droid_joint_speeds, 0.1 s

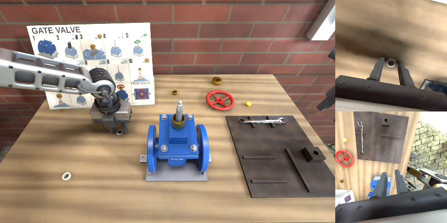R joints 130 75 -105 130 -67 102 125, 300 -284 274, 0 0 -100, -94 -35 0, 20. L joints 95 34 -125 96 -89 58 -119, 442 171 8, 0 0 -100, 1 -100 0, 35. Torso joints 353. Base. Head 0 49. Camera 118 0 476, 66 0 -75, 0 -100 0

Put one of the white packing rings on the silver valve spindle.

[0.00, 0.00, 0.00, 0.00, 0.00, 0.00, 0.00, 0.82, 0.00, 0.00, 0.00, 0.00, 0.00, 0.00, 0.00, 0.84, 0.000, 0.000, 0.000, 0.00, 0.00, 0.00]
